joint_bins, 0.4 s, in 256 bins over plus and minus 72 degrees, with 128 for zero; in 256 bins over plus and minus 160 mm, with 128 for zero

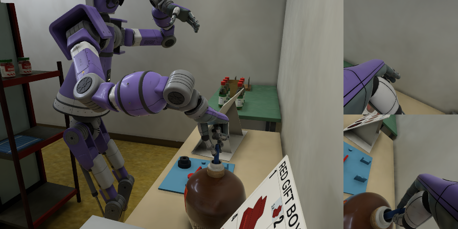R joints 44 51 0 65 75 -75 -74, 515 -490 255, 22 -15 -96, 66 75 3, 2, tips 15 35 124, 16 59 125, 7 45 62, -10 43 56. L joints 96 42 -39 134 71 -93 118, 397 31 608, 15 -77 -63, -96 -27 11, 96, tips 15 12 123, 21 -106 124, 4 -106 125, -13 -107 122. Torso joints 509. Base. Camera 457 -1159 572, -10 95 -30, 100 10 -1

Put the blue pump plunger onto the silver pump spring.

128 128 128 128 128 128 128 11 126 116 131 126 138 131 128 128 128 128 128 128 128 128 128 128 128 128 128 255 128 128 128 128 128 128 128 128 128 128 128 128 128 128 128 128
